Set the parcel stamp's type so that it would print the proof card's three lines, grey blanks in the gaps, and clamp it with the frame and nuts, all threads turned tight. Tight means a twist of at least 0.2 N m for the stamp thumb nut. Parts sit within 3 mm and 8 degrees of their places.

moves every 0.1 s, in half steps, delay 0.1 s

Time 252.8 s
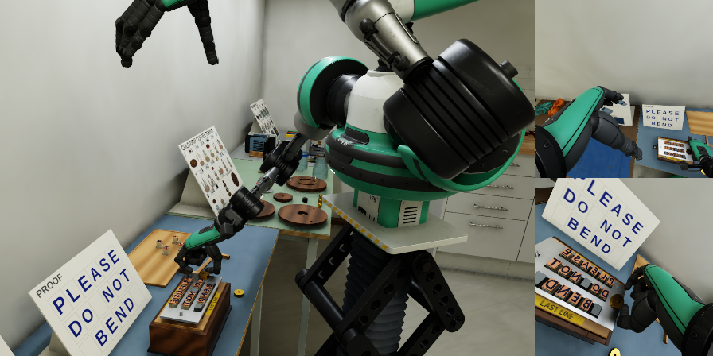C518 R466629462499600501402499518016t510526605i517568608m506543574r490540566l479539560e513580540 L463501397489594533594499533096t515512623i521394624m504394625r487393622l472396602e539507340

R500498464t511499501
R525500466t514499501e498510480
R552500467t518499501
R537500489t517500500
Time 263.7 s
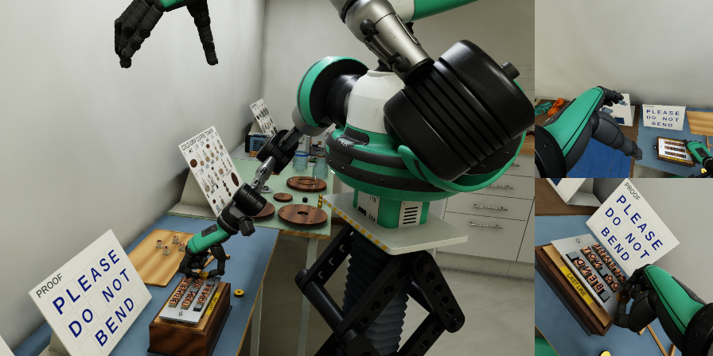C518 R468629459499600501402499482012t517526606i518563608m506543574r490540566l479539560e509572548 L463501396490594533594499533096t515512623i521394624m504394625r487393622l472396602e539507340

Rt503523489i504481488m500500497r500500497l501500497
Rm500500497r500500497
Rt503524488i504479487m500500497r500500497l501501498
R498500499498510499500m500500497r500500497l501501498
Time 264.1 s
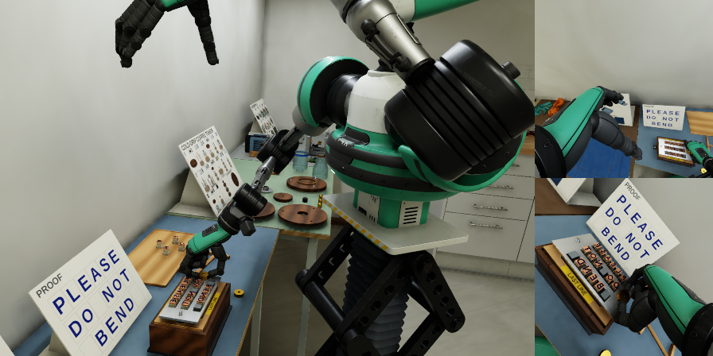C518 R469629459499600501402499482010t517528607i518563608m506543570r490540562l479539556e509572548 L463501396489594533594499533096t515512623i521394624m504394625r487393622l472396602e539507340

R500500500498524499500i504478486m500500497r500500497l500500498
R500502500500534500500m500500497r500500497l500500498
R500502500500536500500
R499502502500536500500t506523487m500500497r500501498l500501498
